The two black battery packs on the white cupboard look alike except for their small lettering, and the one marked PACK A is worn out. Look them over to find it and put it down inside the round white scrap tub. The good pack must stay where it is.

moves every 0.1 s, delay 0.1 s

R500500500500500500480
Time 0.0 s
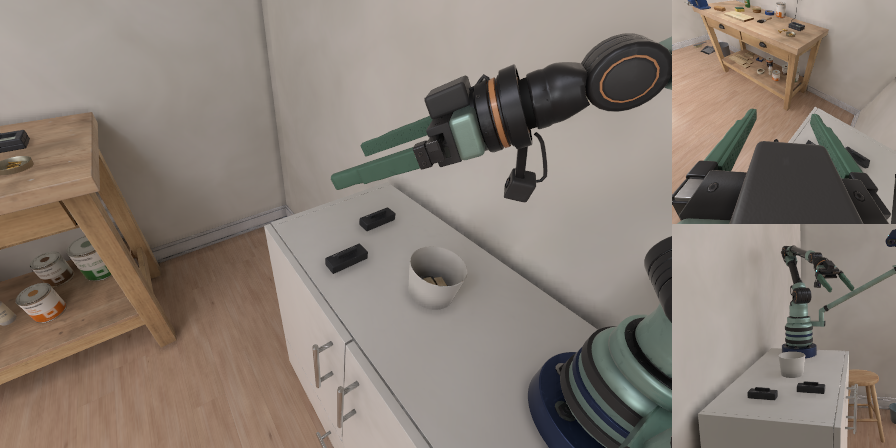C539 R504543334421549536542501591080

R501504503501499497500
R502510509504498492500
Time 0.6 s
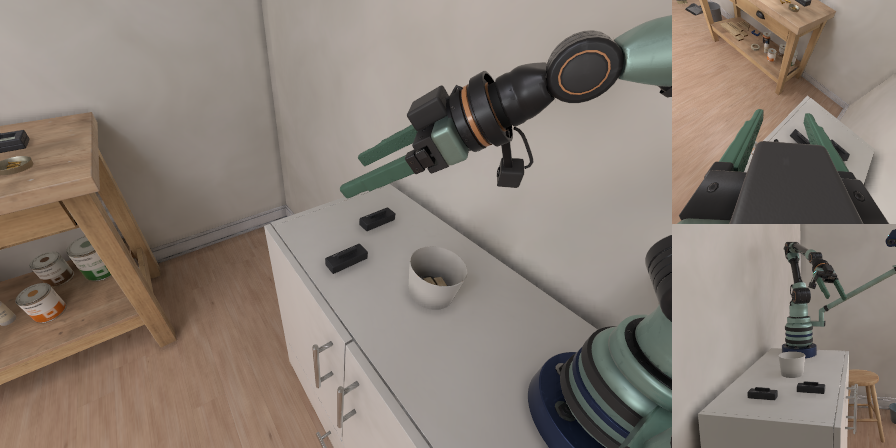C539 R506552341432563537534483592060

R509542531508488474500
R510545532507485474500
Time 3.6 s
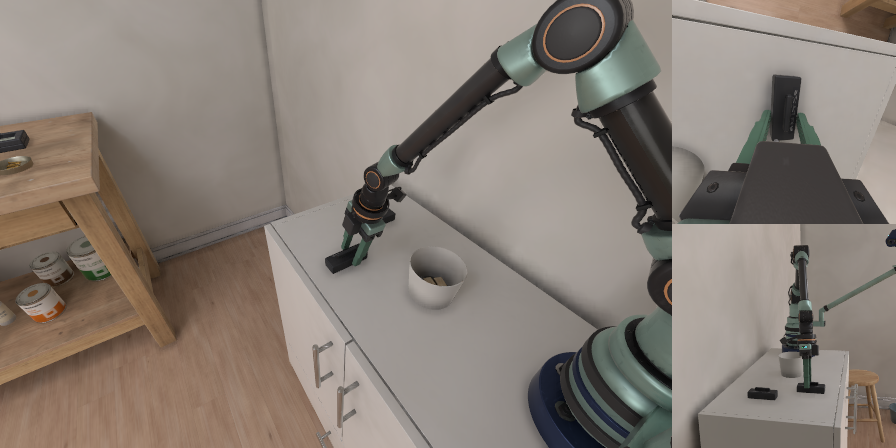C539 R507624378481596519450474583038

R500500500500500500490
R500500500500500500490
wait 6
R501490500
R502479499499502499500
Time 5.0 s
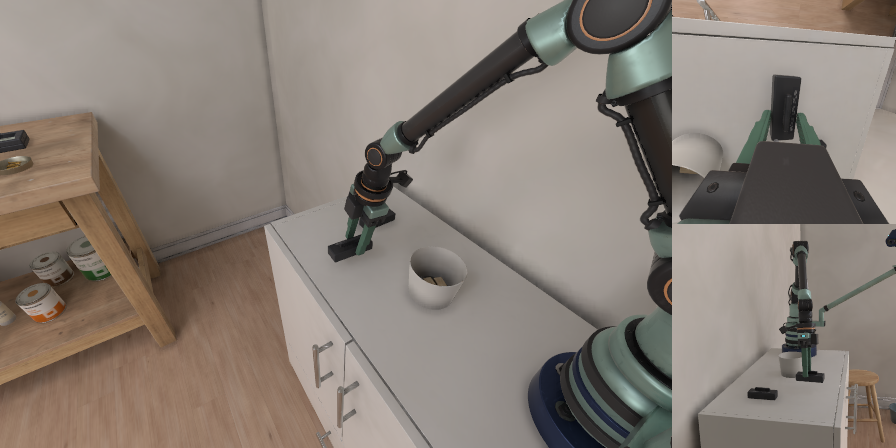C539 R510613376485598514458481589037

R522475487488526491500
R522479487489526490500
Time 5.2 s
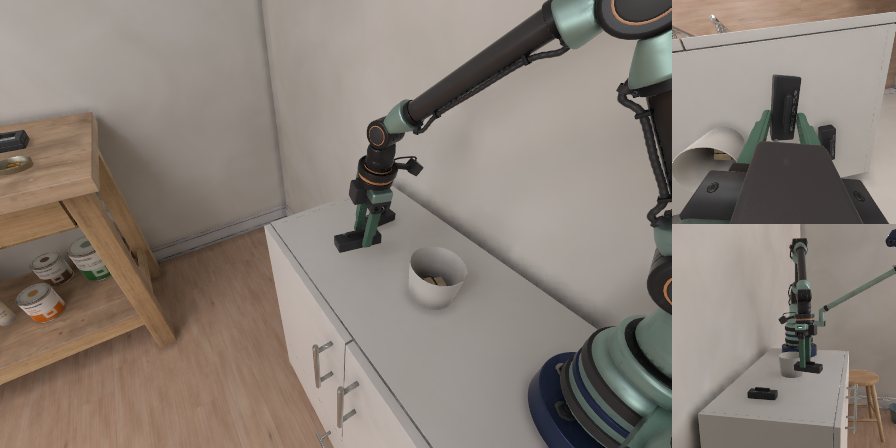C539 R514606374492599508473490596037

R523484487490526490500
R522486487491526489500
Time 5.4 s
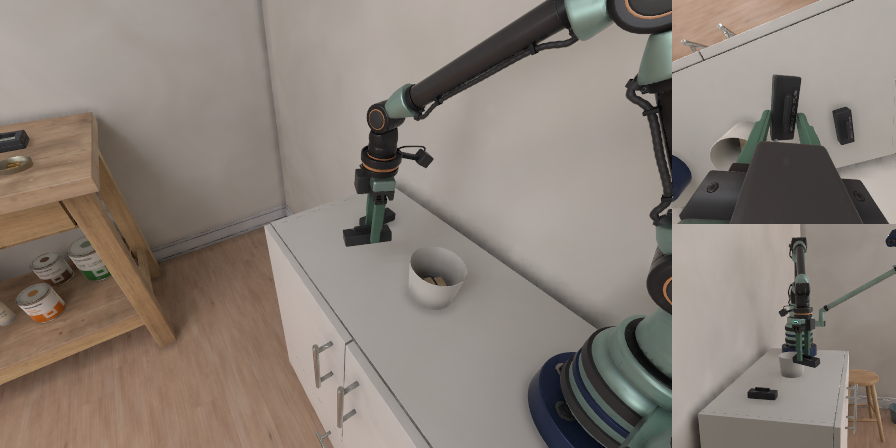C539 R519602371499600501492499600037

R522488486491526488500
R522489486492525487500
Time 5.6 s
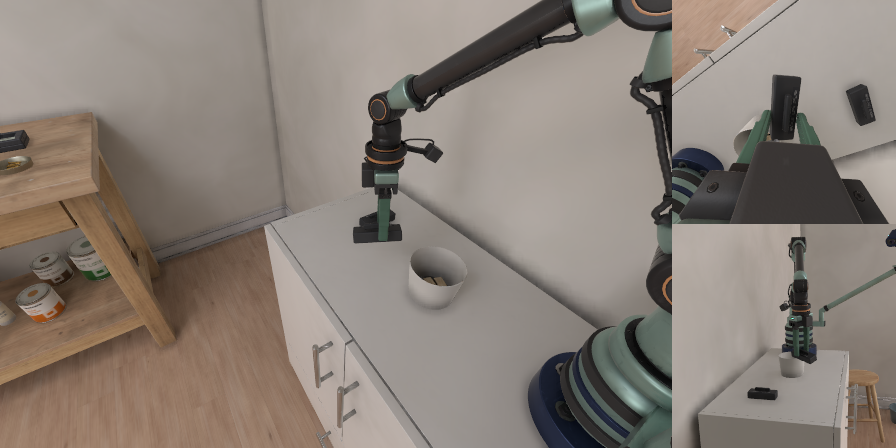C539 R523599368506600493511506599037

R523491487493525486500
R523492487494525486500
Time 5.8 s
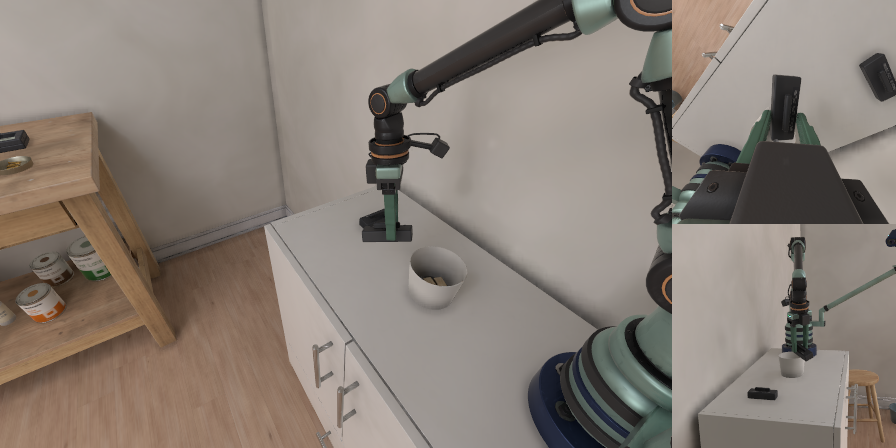C539 R528596365513598486529510595037

R523494486494525485500
R523495485495524484500
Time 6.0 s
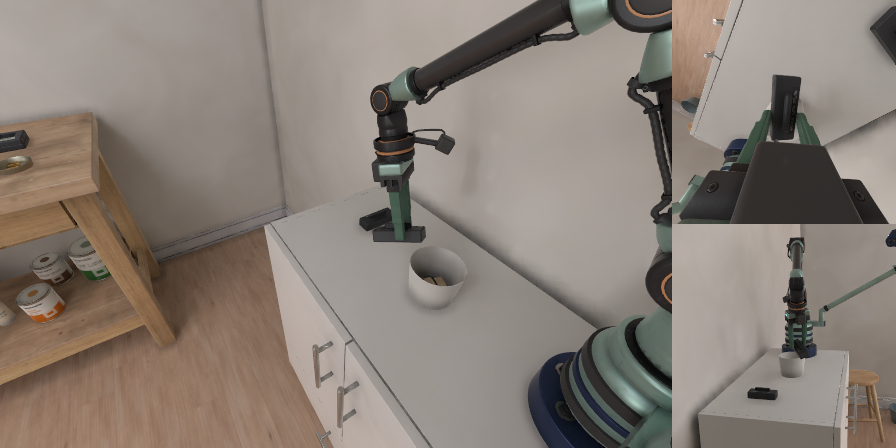C539 R533595362519596478547511587037

R523496486495524483500
R523497486496523483500
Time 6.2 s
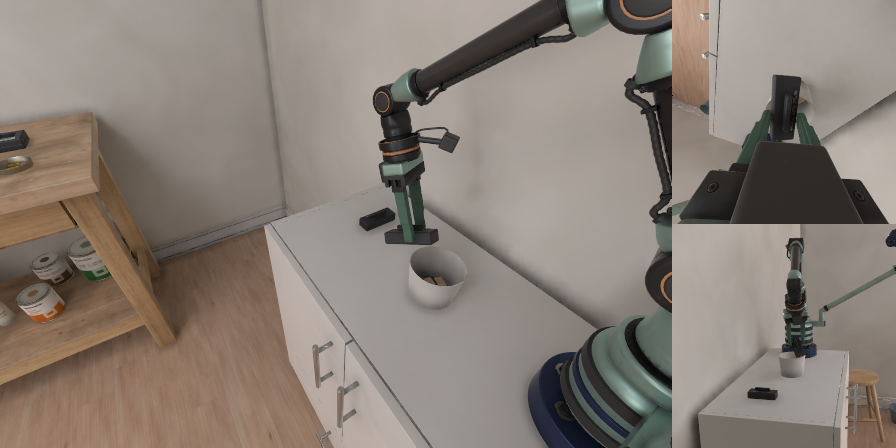C539 R538594359525592470563508577037

R521499487497521484500
R518500488498518486500
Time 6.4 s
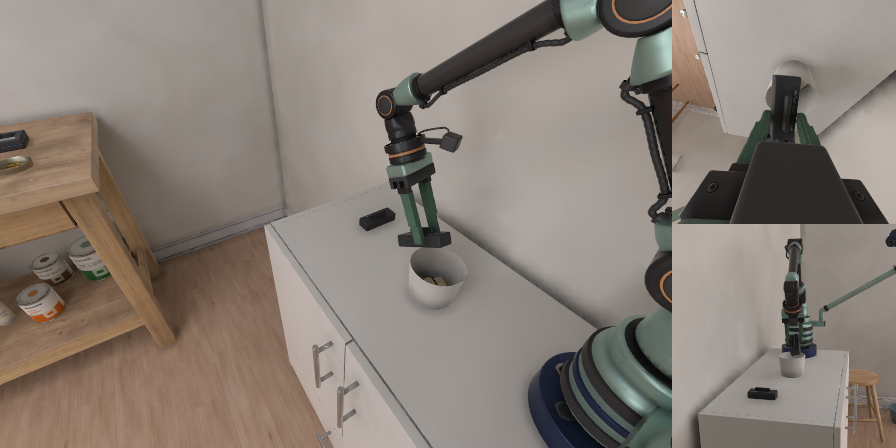C539 R543593357530588462576501565037

R514501490498514488500
R511501493499510491500
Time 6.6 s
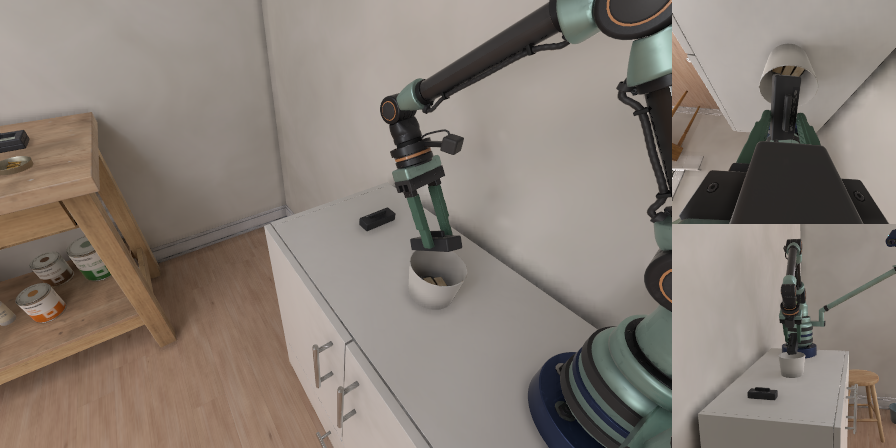C539 R547593354534583457584494554037

R506501496499505495500
hold
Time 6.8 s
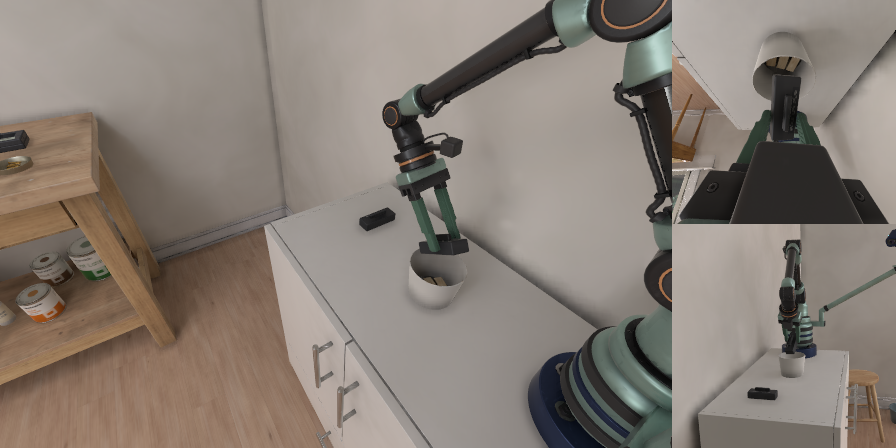C539 R549594352536581453587489547037

hold
hold
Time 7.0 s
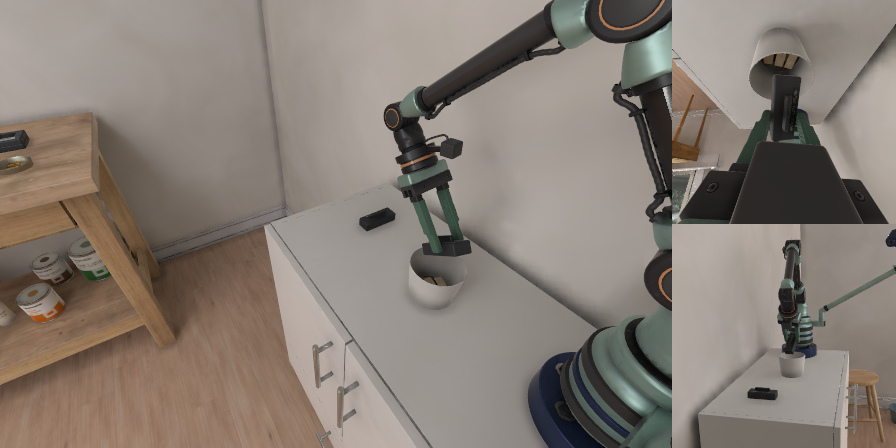C539 R550594352536580452588488546037

hold
R500501500
R501503500499500500500
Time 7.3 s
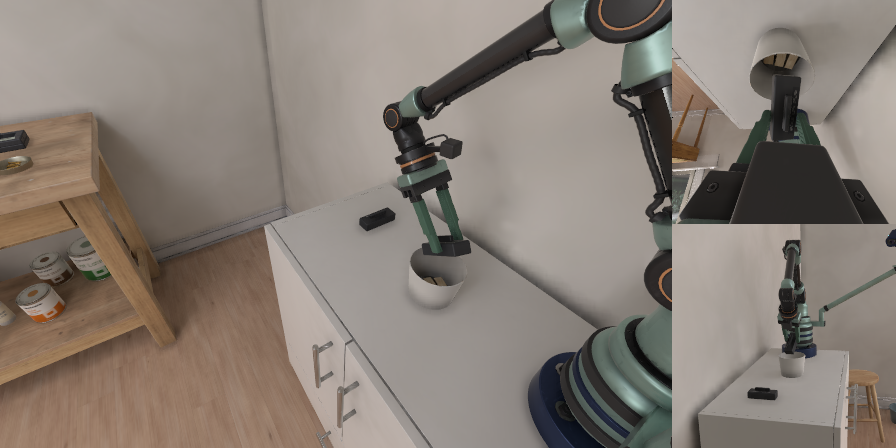C539 R550594352536580452588488546037

R501504499
R501505499498499499500
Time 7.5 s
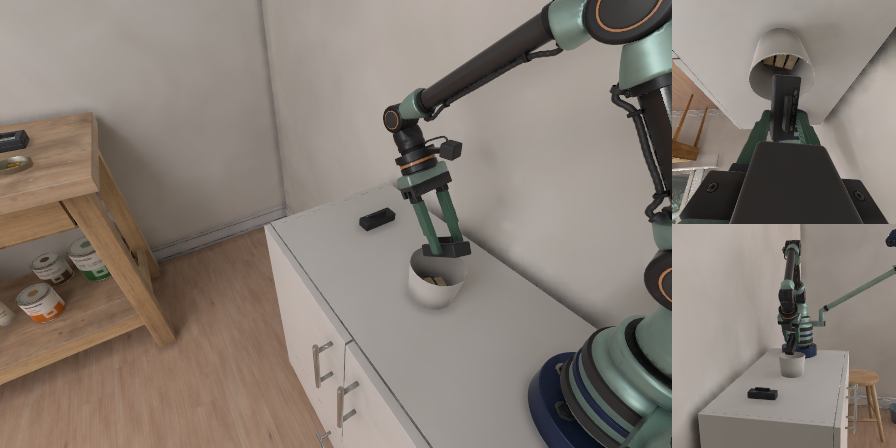C539 R550595352537579451588488546037

R500505499
R501505499
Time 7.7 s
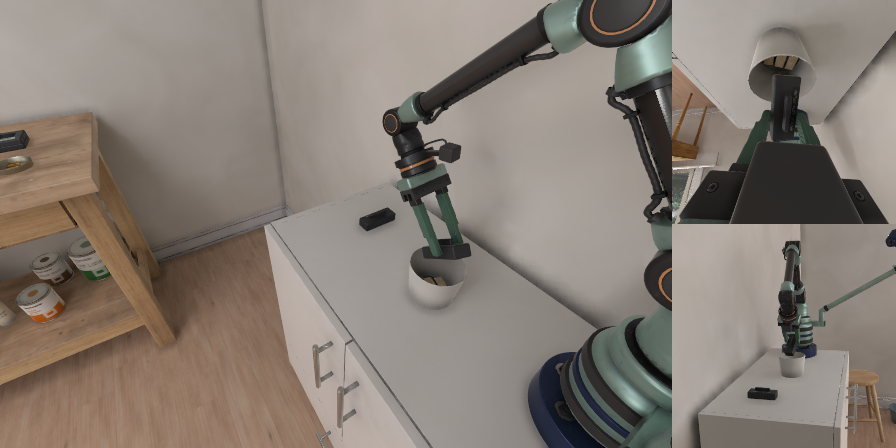C539 R550596352537578450587488547037

R501505499499500500500
R501505499
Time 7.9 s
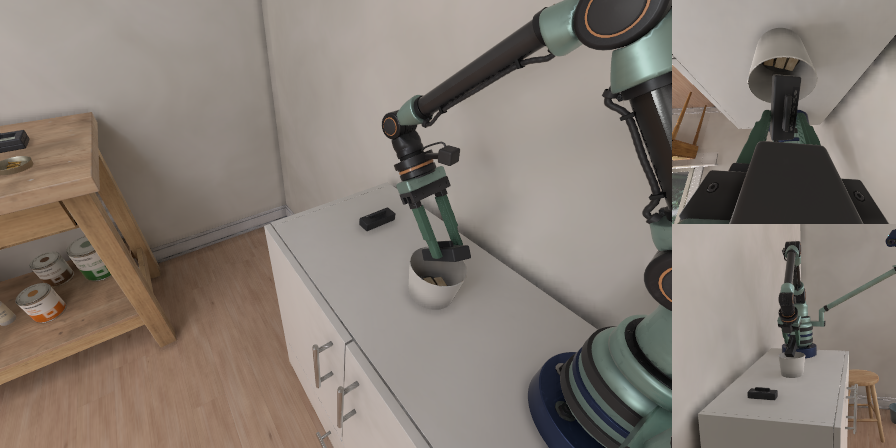C539 R550597351537578450587488547037

R500505500499499500500
R500505499499499500500
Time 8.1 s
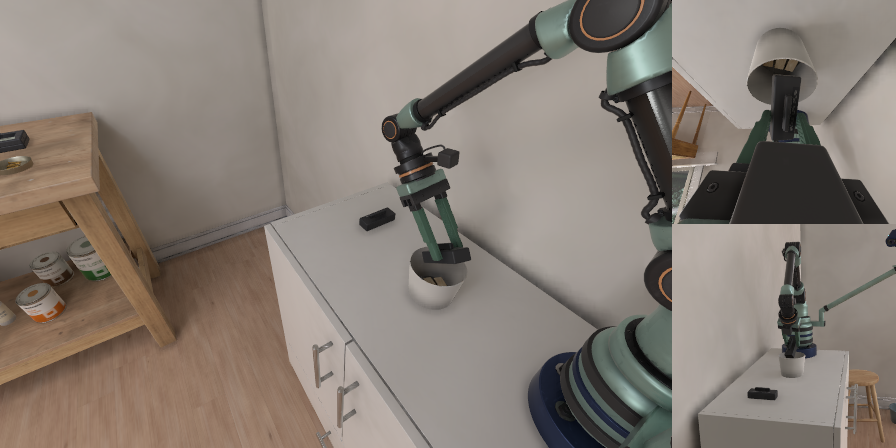C539 R550598351538578450587488547037

R500505499
R501505499499500499500
